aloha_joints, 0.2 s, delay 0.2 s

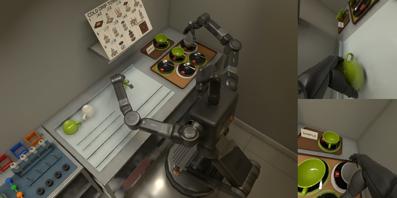R joints 126 68 -100 62 -90 76 -160, 575 -569 147, -8 19 -98, 90 -40 -16, 96, tips 15 -23 117, 21 117 118, 4 117 119, -13 118 115, -29 114 95. L joints 97 23 -76 56 90 -59 -44, 728 113 45, 28 11 -95, -38 92 0, 94, tips 15 6 125, 21 -104 124, 4 -102 126, -12 -100 121, -28 -100 105. Torso joints 153. Base. Camera -79 754 1284, 37 -45 -81, -77 -64 0
[1.700, 0.410, -1.318, 0.985, 1.571, -1.025, -0.767, 0.98, 0.015, 0.006, 0.125, 0.021, -0.104, 0.124, 0.004, -0.102, 0.126, -0.012, -0.100, 0.121, -0.028, -0.100, 0.105, 2.202, 1.188, -1.738, 1.075, -1.575, 1.332, -2.788, 1.00, 0.015, -0.023, 0.117, 0.021, 0.117, 0.118, 0.004, 0.117, 0.119, -0.013, 0.118, 0.115, -0.029, 0.114, 0.095, 0.153, 0.000, 0.000, 0.000]

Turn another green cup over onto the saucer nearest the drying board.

[1.735, 0.596, -1.318, 1.401, 1.501, -1.052, -0.511, 0.82, 0.016, -0.018, 0.128, 0.020, -0.090, 0.127, 0.004, -0.090, 0.126, -0.012, -0.100, 0.121, -0.028, -0.099, 0.104, 2.223, 1.073, -1.728, 1.021, -1.342, 1.572, -2.687, 1.00, 0.014, -0.023, 0.117, 0.021, 0.116, 0.118, 0.004, 0.117, 0.119, -0.013, 0.117, 0.115, -0.029, 0.114, 0.095, 0.154, 0.000, 0.000, 0.000]
